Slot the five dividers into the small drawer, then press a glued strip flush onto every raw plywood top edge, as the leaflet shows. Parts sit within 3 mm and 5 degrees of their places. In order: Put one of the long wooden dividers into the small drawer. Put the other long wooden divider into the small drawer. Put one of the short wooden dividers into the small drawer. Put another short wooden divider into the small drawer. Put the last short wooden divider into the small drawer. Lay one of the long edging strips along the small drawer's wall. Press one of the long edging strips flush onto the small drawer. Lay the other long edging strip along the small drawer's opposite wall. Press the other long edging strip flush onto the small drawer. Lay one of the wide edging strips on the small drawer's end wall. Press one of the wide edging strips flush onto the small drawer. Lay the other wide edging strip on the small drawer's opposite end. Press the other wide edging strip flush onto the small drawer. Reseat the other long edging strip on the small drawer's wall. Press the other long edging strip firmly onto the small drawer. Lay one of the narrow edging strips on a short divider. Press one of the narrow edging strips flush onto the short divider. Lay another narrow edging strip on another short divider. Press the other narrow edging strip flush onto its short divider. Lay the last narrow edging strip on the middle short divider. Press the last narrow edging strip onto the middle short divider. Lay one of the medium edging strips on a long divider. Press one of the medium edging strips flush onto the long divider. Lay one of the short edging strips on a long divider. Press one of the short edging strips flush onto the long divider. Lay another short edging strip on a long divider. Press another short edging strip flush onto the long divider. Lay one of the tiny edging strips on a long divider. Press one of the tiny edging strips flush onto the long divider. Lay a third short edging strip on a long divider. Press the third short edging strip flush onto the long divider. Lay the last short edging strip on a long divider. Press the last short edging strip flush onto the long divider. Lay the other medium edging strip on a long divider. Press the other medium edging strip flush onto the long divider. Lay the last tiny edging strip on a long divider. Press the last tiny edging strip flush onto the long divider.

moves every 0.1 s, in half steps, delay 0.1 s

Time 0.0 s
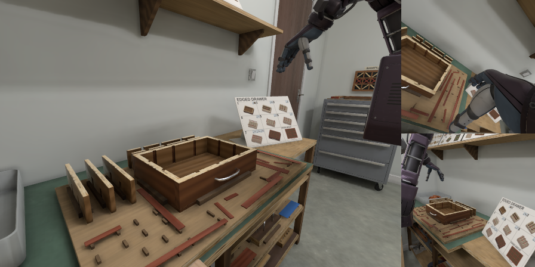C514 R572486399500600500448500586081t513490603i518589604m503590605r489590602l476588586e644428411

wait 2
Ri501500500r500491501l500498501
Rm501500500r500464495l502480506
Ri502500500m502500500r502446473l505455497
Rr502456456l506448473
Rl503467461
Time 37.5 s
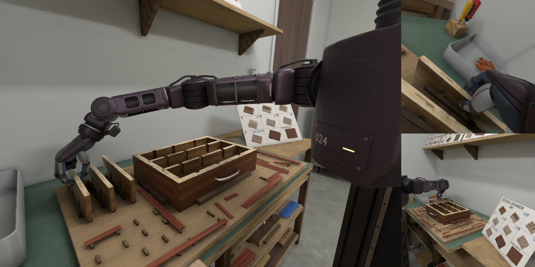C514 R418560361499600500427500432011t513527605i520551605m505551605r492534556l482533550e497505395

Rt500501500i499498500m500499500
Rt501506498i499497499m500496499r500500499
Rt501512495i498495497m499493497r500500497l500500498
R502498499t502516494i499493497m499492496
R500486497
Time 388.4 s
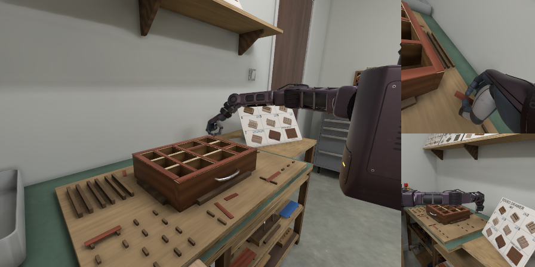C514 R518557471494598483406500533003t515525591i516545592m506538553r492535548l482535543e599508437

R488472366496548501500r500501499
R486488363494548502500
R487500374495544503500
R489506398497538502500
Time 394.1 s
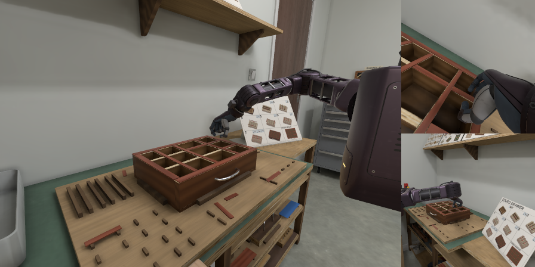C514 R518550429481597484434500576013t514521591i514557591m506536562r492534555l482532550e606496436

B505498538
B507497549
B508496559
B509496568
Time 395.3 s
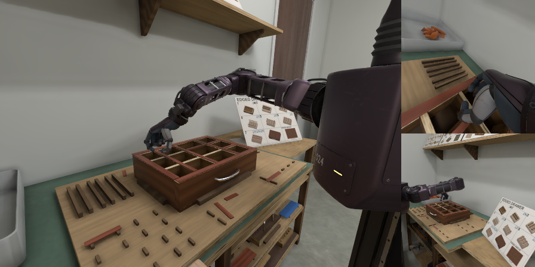C514 R464550379493597477405500530013t514521591i514557591m506536562r492534555l482532550e532496431

B506497547
B505498534
B503499520
hold
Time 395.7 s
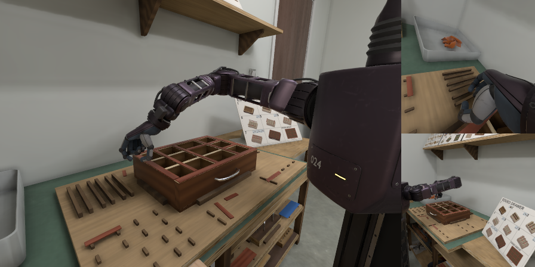C514 R456550364496597476402500518013t514521591i514557591m506536562r492534555l482532550e520496425

hold
hold
hold
hold
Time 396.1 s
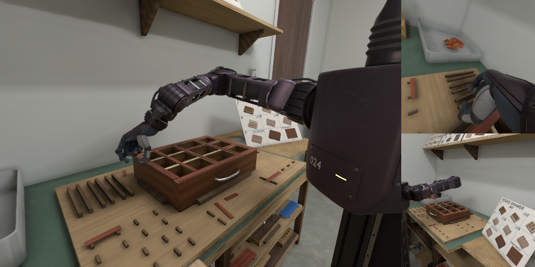C514 R456550363496597476401500517013t514521591i514557591m506536562r492534555l482532550e520496425

R493496510500494500500
R486492525503488500500
R474492546503478500500
R462496561504470499500
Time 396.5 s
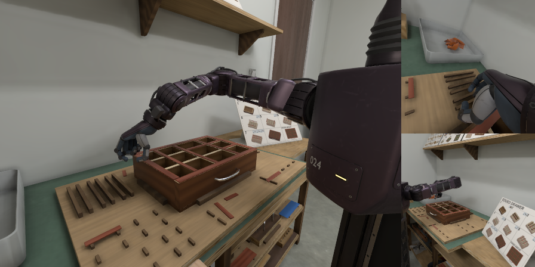C514 R454549367497597476401500512013t514521591i514557591m506536562r492534555l482532550e522496427

R450498582504462499500
R442498595506456501500
R438502603507452503500
R439512600507452503500
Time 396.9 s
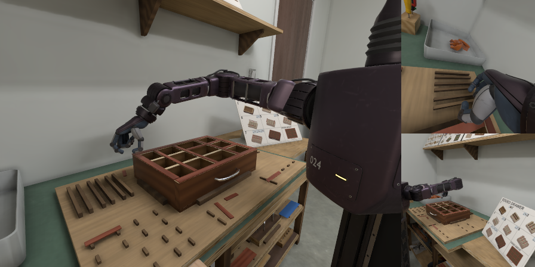C514 R444549384504598479401500485013t514521591i514557591m506536562r492534555l482532550e524500429

R445540588505456504500
R455568571505464504500
R474584546504476502500
R488582521e479542481
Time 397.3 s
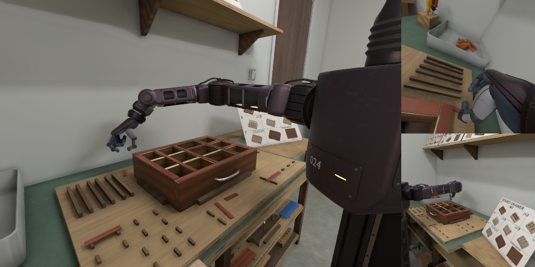C514 R434558401508598484409500459013t514521591i514557591m506536562r492534555l482532550e516510424

R497566507501496502500e489528488
R501544502
R502522499
hold
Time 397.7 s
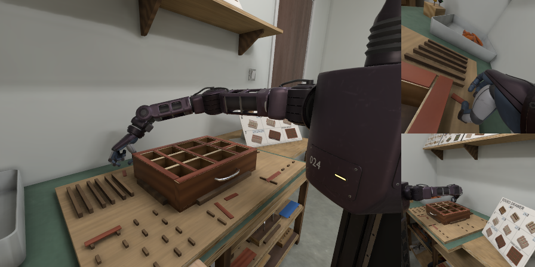C514 R433571403508598484410500456013t514521591i514557591m506536562r492534555l482532550e514514422

hold
hold
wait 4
R503496498
hold
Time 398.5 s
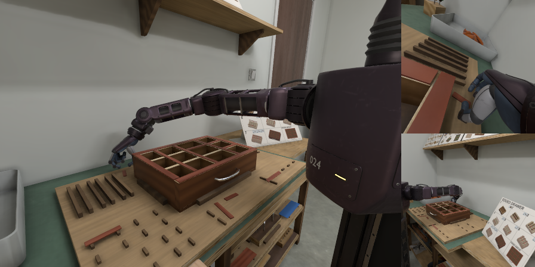C514 R433571403508598484410500456013t514521591i514557591m506536562r492534555l482532550e514514422

hold
hold
R500510497
R499520496
R499524496
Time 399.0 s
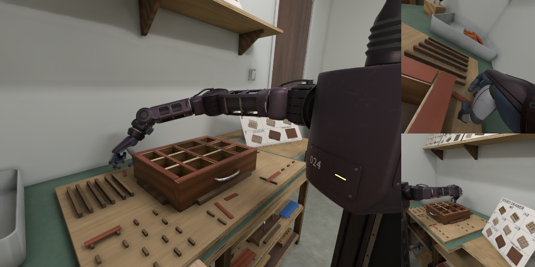C514 R433572402508598484410500456013t514521591i514557591m506536562r492534555l482532550e514514422

R500520497
R503514498
R503508498
hold
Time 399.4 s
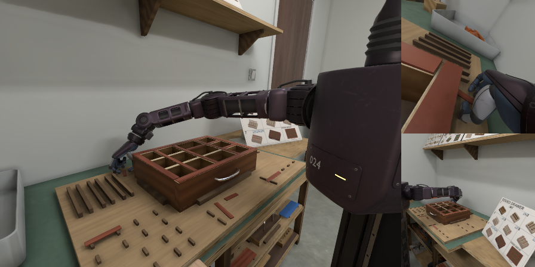C514 R433576402508598484410500456013t514521591i514557591m506536562r492534555l482532550e513517421

hold
hold
R502498499t501505500i501495500
hold
Ri501495500
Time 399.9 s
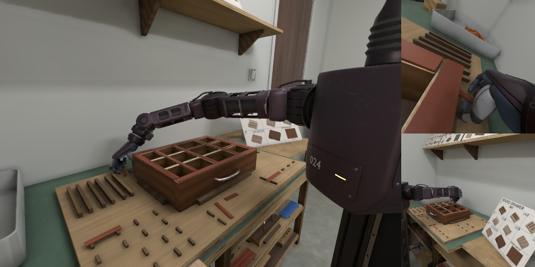C514 R433576402508598484410500456010t514523591i515555592m506536562r492534555l482532550e513517421

Rt500502500i500495500
Ri500495500
Rt500497500i501495500
Ri501495500
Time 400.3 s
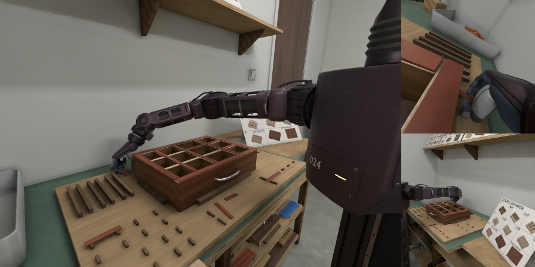C514 R433576402508598484410500456004t514526591i515549592m506536562r492534555l482532550e513517421

Ri501495500
Rt500500499i500497500
Rt500504499i500498499
Rt500507498i500497497m500500498r500500497l501500498
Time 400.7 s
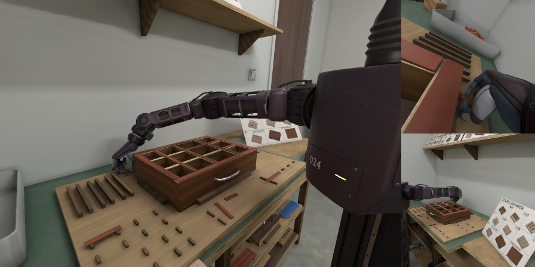C514 R433576402508598484410500456004t515524590i516544592m506536562r492534555l482532550e513517421

Ri501496497m500500497
R502492499i501494497
R502480499m500500497r500500498l501500498
R502470499t501506497m500500497r500500498
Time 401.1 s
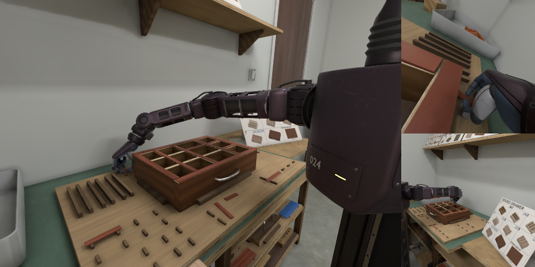C514 R433575402508598484410500456003t514525591i516545592m506536559r492534552l483532548e514516421

R503464498r500500498l500500498
R503470498m500500497r500500498l500500498
R502482499
Rm500500497r500500498l500501498
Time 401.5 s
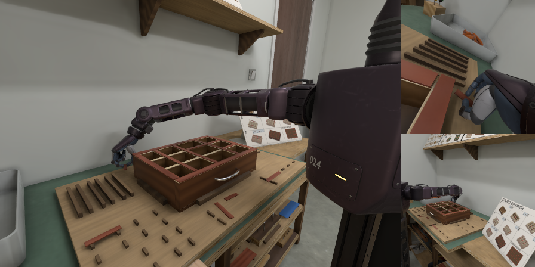C514 R433570402507598484410500456003t515525591i516545592m506536556r492534550l483532545e514514422

hold
hold
Rm500501499r499501499l500501499
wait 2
R503478498500502500500
R507454495500504500500t500505497m500501500r500501499l500501500
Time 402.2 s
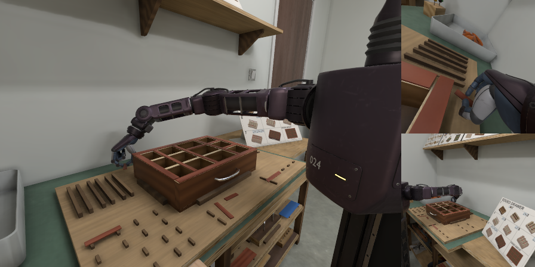C514 R433570402508598484410500456003t515525591i516545592m506537553r491535548l482534543e514514422

R517426493500514500500
R529414489500526500500e542444534
R544420483502542499500e555438539
R556438475502554499500e562448539
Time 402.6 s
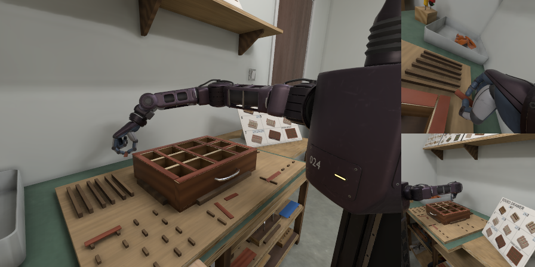C514 R436555401506598484405500468004t514525591i516545592m506538553r491536547l482535543e519507426

R562460473500560500500e558460533
R564478472497560500500e549480527
R562490470497560500500e536490519
R561496472497562500500e523492511
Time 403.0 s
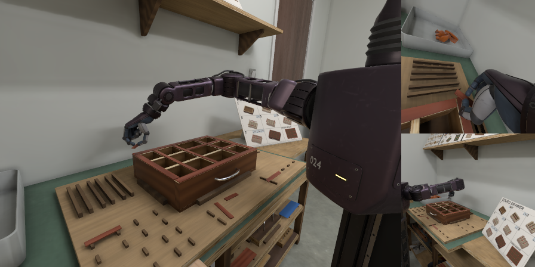C514 R450548395498598483401500512004t514525591i516545592m506538553r491536547l482535543e532498434

R561498472500562500500e511492505
R561500472500562500500
R557508474500558500500
R550516477500552500500
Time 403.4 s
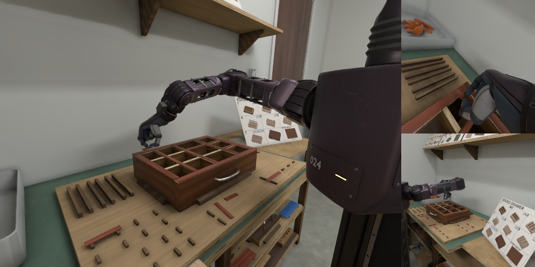C514 R461548390490598485414499552004t514525591i516545592m506538553r491536547l482535543e532497434

R534526483499536498500
R521530488499522498500
R508522494
hold
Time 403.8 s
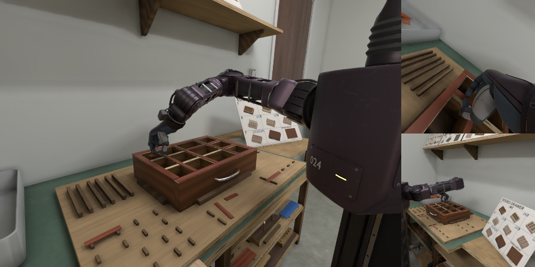C514 R466553388488598486425500566004t514525591i516545592m506538553r491536547l482535543e529497432

hold
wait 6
R500502497500502500500
R500504497500504500500
R500506497
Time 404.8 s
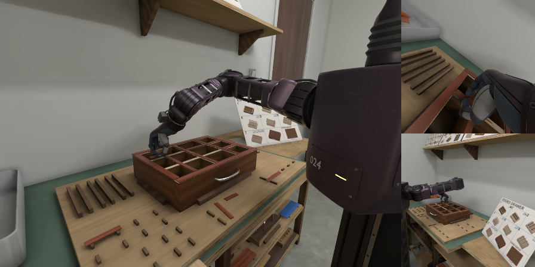C514 R466554388488598486426500567004t514525591i516545592m506538553r491536547l482535543e528497432

R502506499
R502508499
R502508499
R500506497
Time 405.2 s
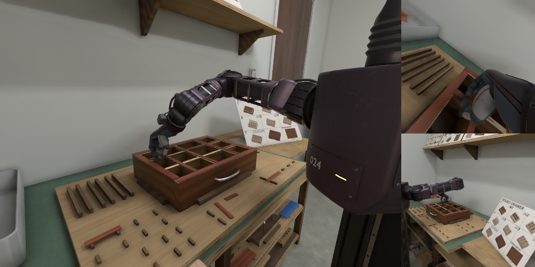C514 R466555388488598486426500567004t514525591i516545592m506538553r491536547l482535543e528498432

R500504497
hold
Rt499504498i501495497
R502500499t500501499i501498499
R502498499t500499500i500501500
R500496497t500496500i500503500
R500494497t500494500i499506500
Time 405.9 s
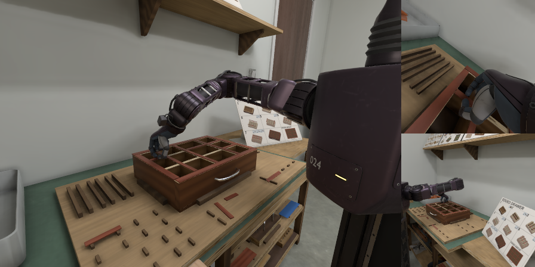C514 R466556388488598486426500567006t515524591i516546592m506538553r491536547l482535543e528498432

R505488494i498511500m500499504r500500501l500499501
R512486489t500499500m500498506r500499505l500498505e502488499
R519488482m500498506r500500504l500499504e499482496
R520496481i500502499m499500505r500499503e497480492
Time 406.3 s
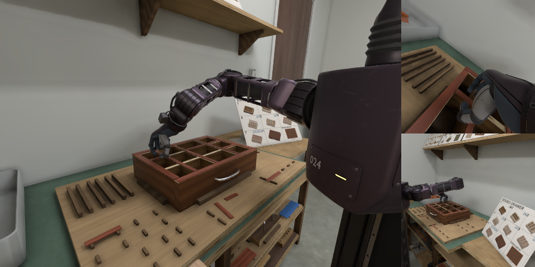C514 R468554386488598486426500567014t514520591i514557592m506536558r491535551l482533547e528496431

R515504487m499500504r500500502l500500501
R507510493l500500501
R502514496r500500502
R500514497l501500501
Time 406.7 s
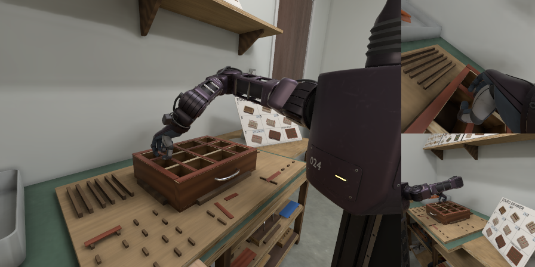C514 R470555384488598486426500567013t514521591i514557591m505536562r492535553l481534548e527495430

R500510500r500500502l501500501
R502508499t500501500
Rl500500501
Ri500501502r500499501
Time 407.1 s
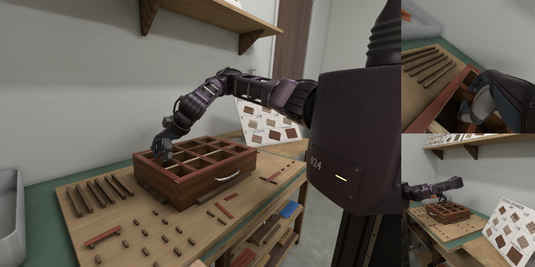C514 R470556384487598487426500567012t514522591i515557590m505536562r492534556l482533549e527495430

hold
Ri499501503
hold
R502504499
R502500499i499501503e500494500
R502490499e500484500
R502480499e498474501
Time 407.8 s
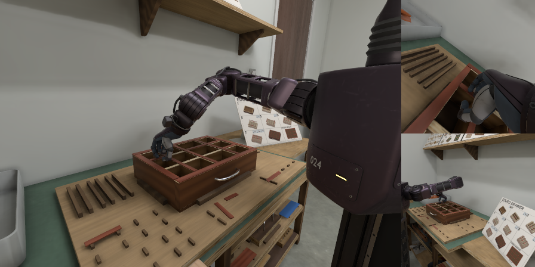C514 R470556384487598486426500567012t515522591i514557592m505536562r492534556l482533549e527495430

R500468497e500468500
R500458497i500500499e501464502
R500450497e504458502
R502446499i501499498e504454502
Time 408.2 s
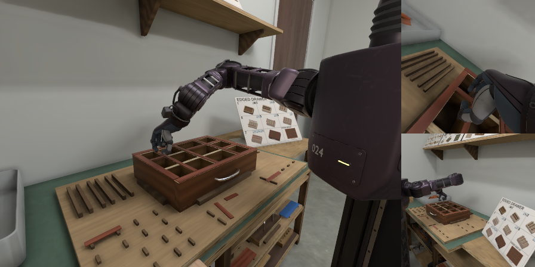C514 R470549384488598486426500567013t515522591i514558593m505536562r492534556l482533549e527489430

R502450499i500499499e503454500
R502456499i500500499e501458502
R500454497e501456502
R502454499e501456502
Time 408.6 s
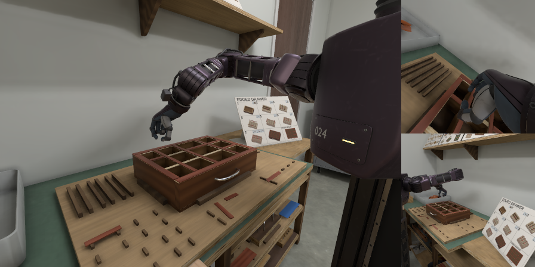C514 R470539384488598486426500567012t515522591i514557591m505536562r492534556l482533549e527480430

R500452497e501454502
R502452499e501454502
R500452497e500452500
R500452497e501452502
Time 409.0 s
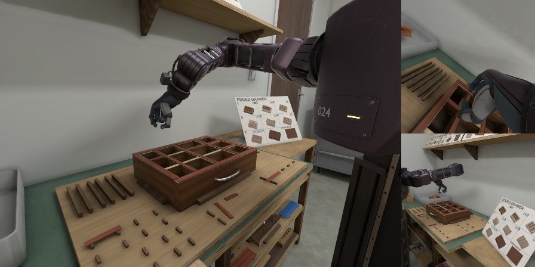C514 R470529384488598486426500567013t515522591i514558591m505536562r492534556l482533549e527470430

R500450497e501452502
R502450499e503452500
R502456499e501456502
R502456499e501456502
